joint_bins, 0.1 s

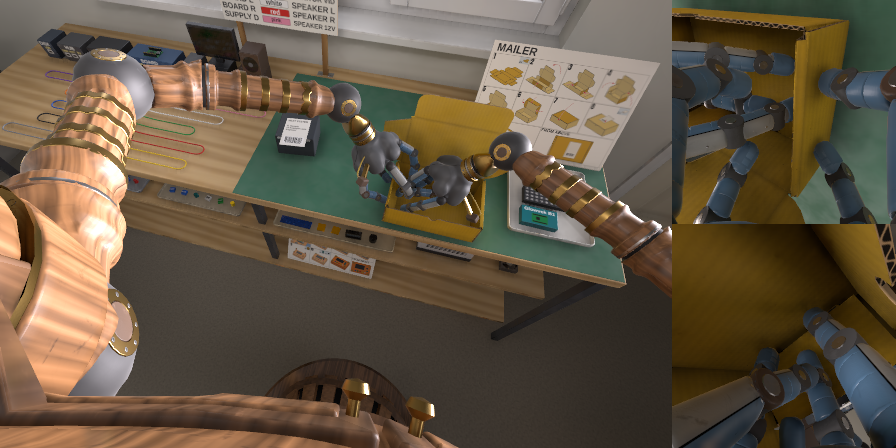R joints 47 61 -96 94 86 -61 -48, 676 -48 796, 0 58 -81, 1 81 58, 0, tips 0 28 160, 33 5 190, -1 33 189, -24 4 188. L joints 38 81 -109 96 102 -44 3, 676 1 837, -1 -56 -83, -70 59 -40, 81, tips 0 52 179, 49 0 179, 0 -49 178, -53 3 179. Torso joints 313. Base. Camera 104 18 1542, 50 14 -86, 26 -97 0

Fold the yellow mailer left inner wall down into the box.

126 128 128 127 127 129 130 0 128 127 129 128 128 128 128 128 128 128 128 128 129 126 130 127 130 128 125 86 128 126 128 125 128 127 128 130 127 130 128 127 127 128 128 128
